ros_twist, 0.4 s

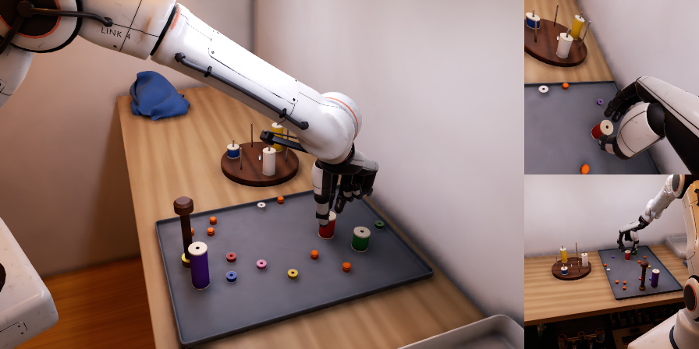R 704 -260 73, -1 0 -100, 95 33 -1, 39, tips 21 36 177, 34 96 178, 9 97 178, -14 57 94, -31 55 85. Base. Camera 112 -676 603, 58 62 -53, 73 -68 1

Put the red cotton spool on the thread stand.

twist: {linear: {x: 0.001, y: 0.000, z: -0.038}, angular: {x: 0.00, y: 0.00, z: 0.00}}
gripper: {position: 0.039}
thumb: {thumb_x: 0.000, thumb_y: 0.000, thumb_z: 0.000}
index: {index_x: 0.000, index_y: 0.000, index_z: 0.000}
middle: {middle_x: 0.000, middle_y: 0.000, middle_z: 0.000}
ring: {ring_x: 0.000, ring_y: 0.000, ring_z: 0.000}
little: {little_x: 0.000, little_y: 0.000, little_z: 0.000}
cmd_vel: {linear: {x: 0.000, y: 0.000}, angular: {z: 0.000}}
